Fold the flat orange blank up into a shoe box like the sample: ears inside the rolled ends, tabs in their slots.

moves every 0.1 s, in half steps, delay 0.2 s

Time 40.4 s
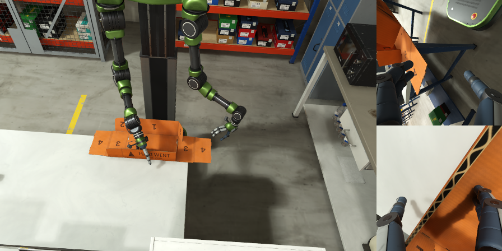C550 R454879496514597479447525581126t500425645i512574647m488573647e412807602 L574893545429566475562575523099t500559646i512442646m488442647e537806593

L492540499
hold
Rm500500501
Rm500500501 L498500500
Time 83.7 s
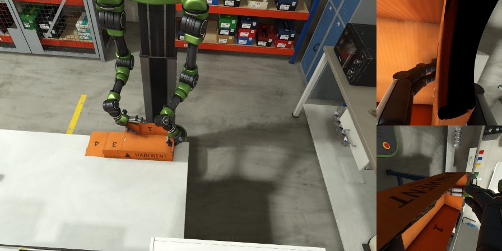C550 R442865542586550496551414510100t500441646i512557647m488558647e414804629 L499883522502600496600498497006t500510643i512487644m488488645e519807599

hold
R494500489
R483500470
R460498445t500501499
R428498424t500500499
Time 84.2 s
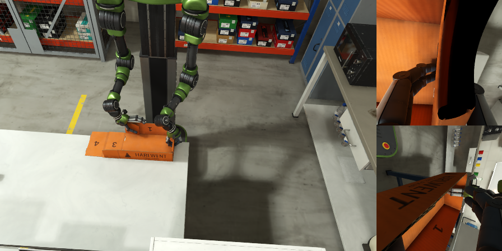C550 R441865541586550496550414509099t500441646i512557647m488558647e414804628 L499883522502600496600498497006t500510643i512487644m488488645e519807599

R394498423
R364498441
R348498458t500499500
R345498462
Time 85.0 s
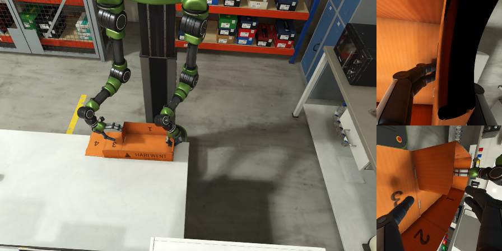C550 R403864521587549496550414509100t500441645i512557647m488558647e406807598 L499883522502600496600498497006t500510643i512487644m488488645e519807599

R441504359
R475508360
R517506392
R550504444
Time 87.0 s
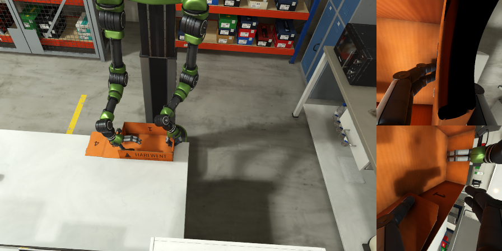C550 R440865500586550496550414509099t500441645i512557647m488558647e409806588 L499883522502600496600498497006t500510643i512487644m488488645e519807599

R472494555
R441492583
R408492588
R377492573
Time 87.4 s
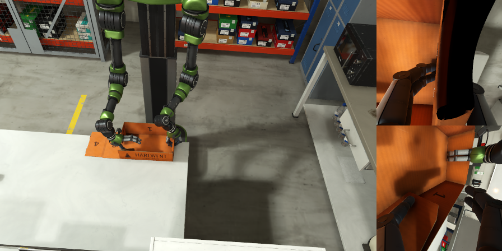C550 R436864506586550496550414509099t500442646i512557647m488558647e409807594 L499883522502600496600498497006t500510643i512487644m488488645e519807599

R355490547t500499500
R342486523
R337486520500500500500
R339492530502504502500
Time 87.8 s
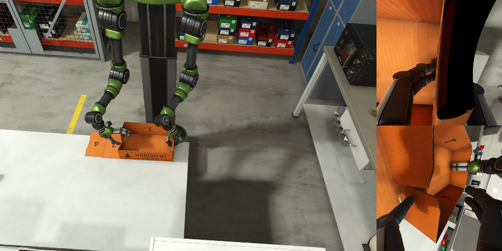C550 R415863515587550495550414509099t500441646i512557647m488558647e408807598 L499883522502600496600498497006t500510643i512487644m488488645e519807599

R344502551505510505500
R351510570507520509500
R359516585510526513500
R367522596513534516500
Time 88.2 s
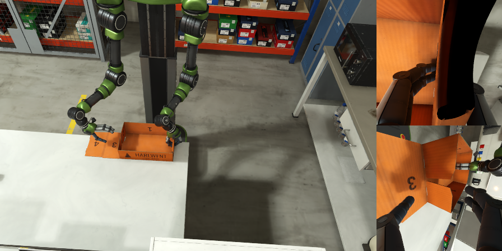C550 R390862521585551492552415506100t500441646i512557647m488558647e403806595 L499883522502600496600498497006t500510643i512487644m488488645e520807599

R371530602515536518500
R376536605515540518500
R378546603515538518500
R381558598514536516500
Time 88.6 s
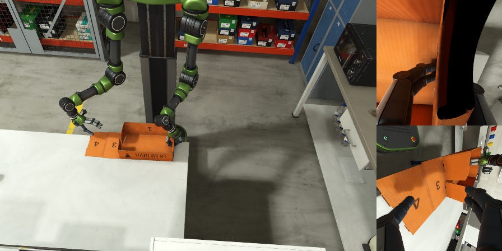C550 R368866537578559479558420489100t500441646i512557647m488558647e402807599 L499883522502600496600498497006t500510643i512487644m488488645e519807599

R391580583512526512500
R408608562507516509500
R433634540
R461650522
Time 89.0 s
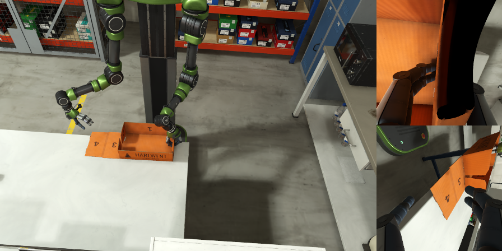C550 R350878550570566471560425474100t500441646i512557647m488558647e397806599 L499883522502600496600498497006t500510643i512487644m488488645e519807599

R483640509
R500614500
R508578497
hold
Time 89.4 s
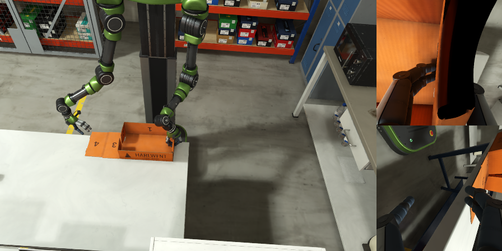C550 R345900553569566471561425474100t500441646i512557647m488558647e383803593 L499883522502600496600498497006t500510643i512487644m488488645e519807599

hold
R502504500
hold
hold
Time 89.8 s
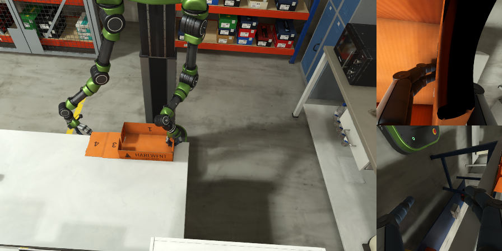C550 R346906553568567471561426474100t500441646i512557647m488558647e380801592 L499883522502600496600498497006t500510643i512487644m488488645e519807599

R519504493
R538504484
R553496478
R555478476498500500500
R542440480498498502500t500505500i500497500m500497500
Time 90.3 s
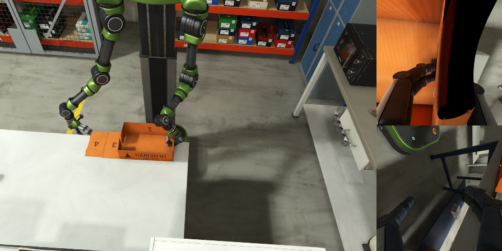C550 R349906551568567471561426473100t500441646i512557647m488558647e384803592 L499883522502600496600498497006t500510643i512487644m488488645e519807599

R526402486497496505500t500503500
R521374489497492508500t500507501i500495501m500495501
R524364486497488510500t500516501i500488501m500488501
R538362480500482514500t500525499i500481500m500481500
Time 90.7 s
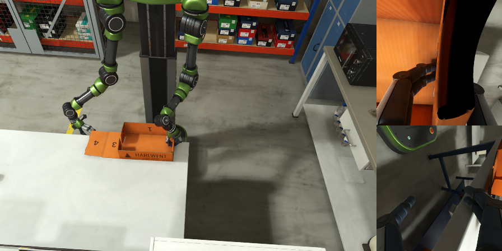C550 R355897548567568471563427475094t500444646i512555647m488555647e398806598 L499883522502600496600498497006t500510643i512487644m488488645e519807599

R548366471500478516500t500526496i500479498m500479498
R559372461499478518500t500491499i500504499m500506499
R565380450499478518500t500490500i500504499m500507499
R574390439497478519500t500485501i500512500m500515500
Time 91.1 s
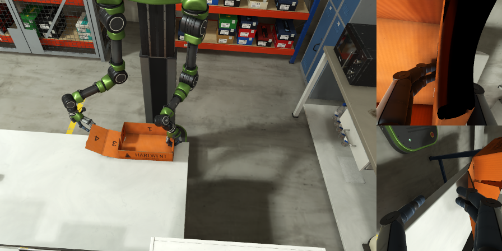C550 R361875545563574477572433481048t500470644i512536647m488534647e409807604 L499883522502600496600498497006t500510643i512487644m488488645e519807599

R581400430497478519500t500497500i500504500m500504500
R588412426497480519500i500505500m500501500
R596422425498482516500t500503500i500499500m500496500
R605432428498486514500t500501500i500501500m500500499
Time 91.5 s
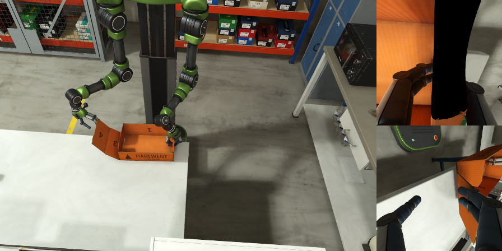C550 R372858536557581483581441491074t500455646i512544647m488547647e413807608 L499883522503600496600497497006t500510643i512487644m488488645e519807599

R611440433500490514500t500507500i500494500m500495500
R617454440500490512500t500517498i500486499m500488500
R618466450500490512500t500521496i500484498m500484499
R616486465499492510500t500527492i500478495m500477496
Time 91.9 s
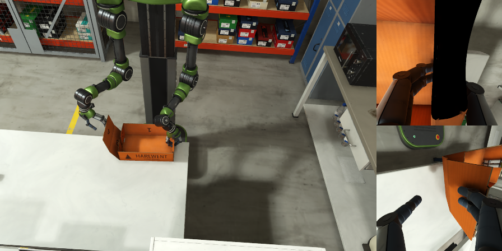C550 R389847525550586487586449498066t500459646i512541647m488543646e412807608 L499883522503600496600497497006t500510643i512487644m488488645e519807599

R610502480501494508500t500495502i500501501m500499501
R596520490501496506500i500508503
R578534497501498506500t500487504i500510503m500506502
R561546499499500508500i500506501
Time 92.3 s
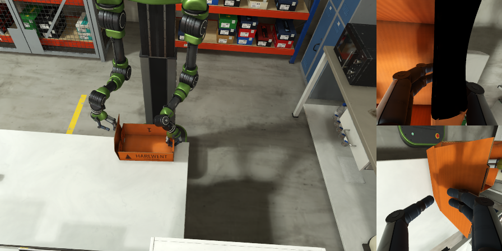C550 R407845519545589489589455502034t500476643i512526645m488528646e411807608 L499883522503600496600497497006t500510643i512487644m488488645e519807599

R546556499500502512500i500504501
R536570501502502526500
R529580502504504540500
R521592503506504552500i500499500
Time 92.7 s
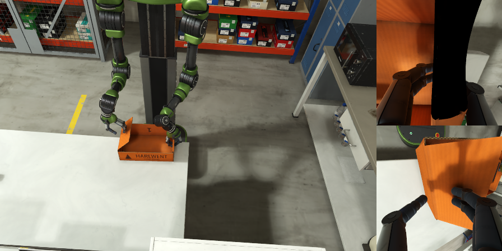C550 R417851519540591490591460502048t500468645i512534647m488532647e411807610 L499883522503600496600497497006t500510643i512487644m488488645e519807599

R516598502506504554500i500497500
R510600501507504549500i500496500
R508596497506502540500
R504586497506502529500i500497499
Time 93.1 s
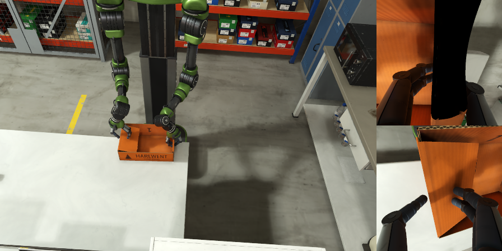C550 R420866520515598492599485499049t500468645i512534647m488532647e410807607 L499883522503600496600497497006t500510643i512487644m488488645e519807599

R502570498505502521500t500504500i500499499
R498544500t500505500m500499500
R496522499m500499500
R494508499502500500500t500501500
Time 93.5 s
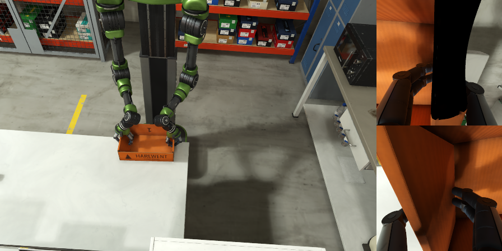C550 R420879519498600495600501497046t500469645i512532647m488532647e412807602 L499883522503600496600497497006t500510643i512487644m488488645e519807599

R492502499t500509497i500492498m500491498
R492500499501500496500t500520493i500483496m500483496
R492500501t500527488i500477494m500476493
R494498501t500523490i500483496m500482495
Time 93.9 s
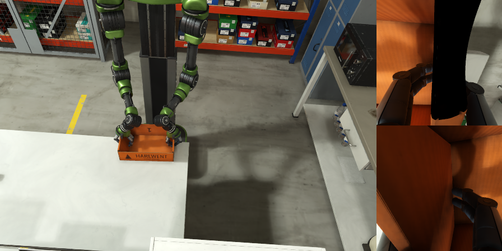C550 R419881519498600496600502497037t500475644i512529646m488529646e412807601 L499883522503600496600497497006t500510643i512487644m488488645e519807599

R496496501500500498500t500525490i500484496m500482495
R496496499499500496500
R496496499i500486496m500485495
R498496498t500522490i500487496m500486495
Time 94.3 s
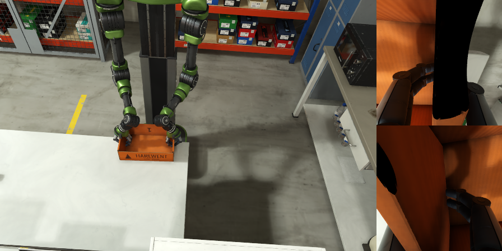C550 R417881520499600496600501497017t500484642i512517644m488518644e412807602 L499883522502600496600498497006t500510643i512487644m488488645e519807599

R498496500501498496500t500521490m500487495
R500494500t500520491i500490497m500488496
R498494498t500520491i500491497
R498496498499500496500i500489496m500488496
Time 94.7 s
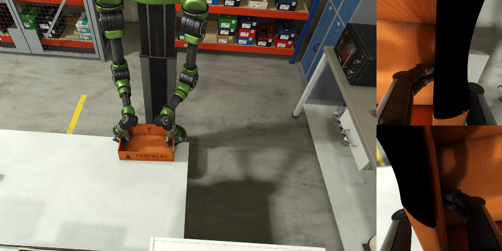C550 R416881520501600496600499497004t500490641i512510643m488511643e411807603 L499883522502600496600498497006t500510643i512487644m488488645e519807599

R496496499499500496500t500520490i500488495m500486495
R494496499499500494500i500486495m500484494
R492496499
R492496499t500519490i500484494m500483493
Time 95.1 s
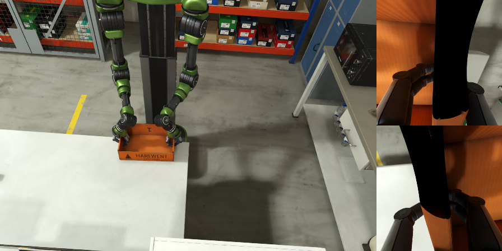C550 R415880520503600497600497498004t500492642i512512644m488513644e411807603 L499883522502600496600498497006t500510643i512487644m488488645e519807599

hold
Ri500483492m500481492
R494498499500500500500 Li500503500
hold
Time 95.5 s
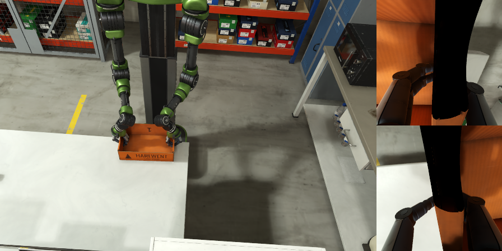C550 R415880520505600496600495498004t500493642i512513645m488514645e411807604 L499883522502600496600498497006t500510643i512486644m488487645e519807599

hold
R496498501 Li500504499
R496500501500500502500t500513494i500486494m500485494
R498506500501500504500t500509496i500489496m500488496
R500512500501498508500t500507498i500491497m500490497
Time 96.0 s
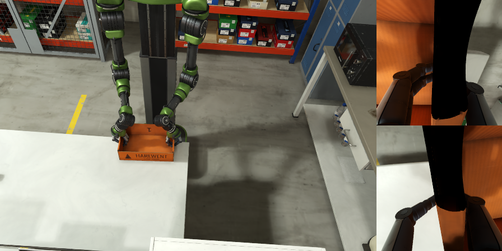C550 R415880519505600496600495498004t500493642i512513645m488514645e411807604 L499883522502600496600498497006t500509643i512486645m488487645e519807599

R502518500499498510500t500505498i500492497m500491497
R502520500499498510500t500504498i500494497m500492497
R502526500499498510500t500503499i500494498m500493498
R504530499501496510500i500496499m500494498
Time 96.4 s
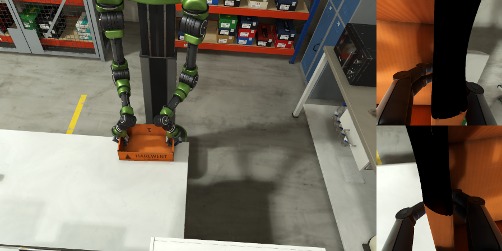C550 R415882519501600496600499499005t500492643i512513644m488513645e411807603 L499883522503600496600497497005t500510643i512486645m488487645e519807598

R504528499t500503499m500495499
R502528500501498506500t500505498i500497500m500496499
Rt500504498
R502528500503500506500t500505498i500496499m500495499
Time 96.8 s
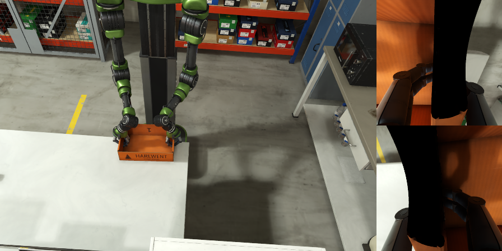C550 R415883519498600496600502501006t500491643i512513645m488513645e412807602 L499883522503600496600497497006t500510643i512486645m488488645e519807598

hold
hold
hold
R503524490 L500516486
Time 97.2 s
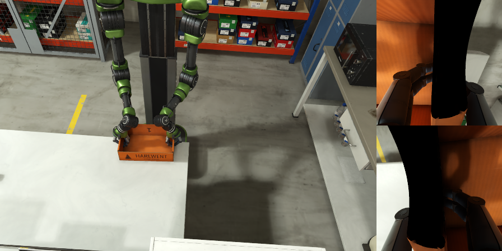C550 R415883519498600496600502501005t500491643i512513645m488513645e412807601 L499883522503600496600497497006t500510643i512486645m488488645e519807598

R503520477503504506500 L499514468
R502514461503506506500 L498510448
R502510447503508504500 L496506430
R500506445503508504500 L493504426
R501504451t500503499i500497499m500496499 L492502434t500496499i500503499m500504499
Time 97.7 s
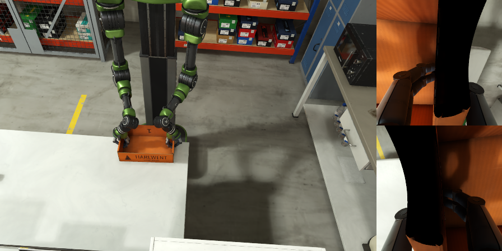C550 R415883515497600496600503499006t500491643i512513645m488513646e413807597 L499883517503600496600497497006t500510643i512487645m488488645e517807594

R502506471502504502500t500501500i500499500m500499500 L494504456500500498500t500499500i500501500m500501500
R504508487502502500500t500499500i500501500m500501500 L493506479500500500500t500501500i500499500m500499500
R506510499502502498500t500498500i500502500m500502500 L493510495502500502500t500502499i500497500m500498500
R507514503504500497500t500497500i500504500m500504500 L492512501503502504500t500503499i500496500m500496500
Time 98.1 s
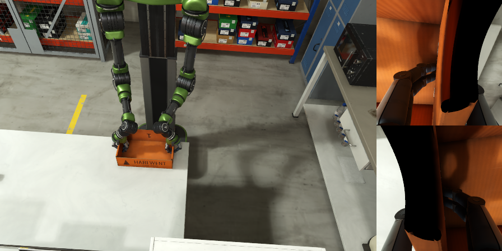C550 R415883509498600497600502496007t500490644i512514645m488514646e414806591 L499883508502600497600498497007t500511644i512487645m488487646e514806587

R507516503503500495500t500497500i500505500m500505500 L492516501505502505500t500503500i500495500m500495500
R507518503503500495500t500484501i500513501m500513501 L492518501503500506500t500515501i500487501m500487501
R507520503503500495500t500472501i500521501m500520501 L494520501505500505500t500527501i500479501m500480501
R507524503505500495500t500474501i500519501m500519501 L494522503505500503500t500526501i500481501m500480501
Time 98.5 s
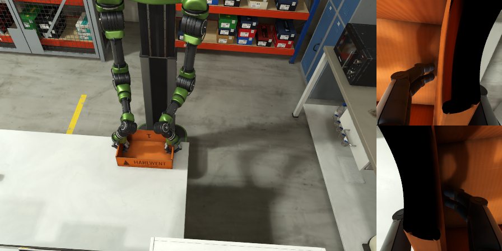C550 R416883509501600497600498496020t500483644i512520646m488520646e414806591 L498883509498600498600502496020t500518644i512480645m488481646e514806587

R505526503505500495500t500486500 L494524503505500503500t500514501
R505528503t500496500 L494526503505500503500t500503501
R505528503504500497500
R503528504 Lt500499500
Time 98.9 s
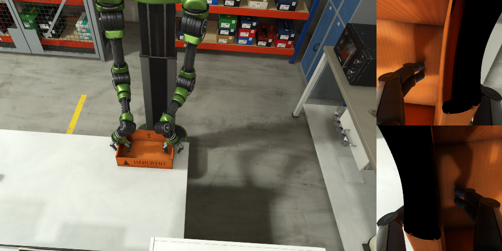C550 R417883509505600498600495496062t500459645i512538647m488538647e414806590 L497883509495600499600505497062t500541645i512462646m488462647e514806586

Li500499500
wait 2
R501510504 L498508500
R501490504 L498488500
R501466504 L498464500
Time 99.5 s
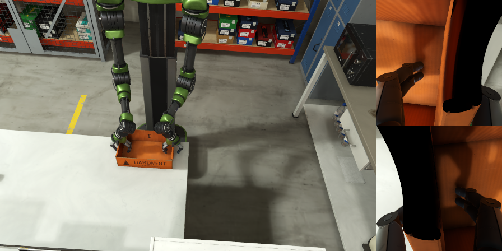C550 R417883509506600498600494496062t500460645i512539647m488539647e414806590 L497883509495600499600505497061t500540646i512461646m488461647e515806586

R502440502 L498440500
R500412502 L500412502
R499394506 L503394508
R493374507498500498500 L509372507498500502500
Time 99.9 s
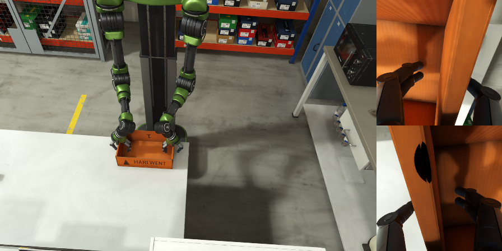C550 R417878509505600500600495496062t500460645i512539647m488539647e413807592 L496877508495600500600505497061t500540646i512461646m488461647e515806588

R483360509495500497500 L517360506495500505500
R464358513489502494500 L538358509489498510500
R444370520480504489500 L557370516482496513500
R441396523478506489500 L561396519480496513500
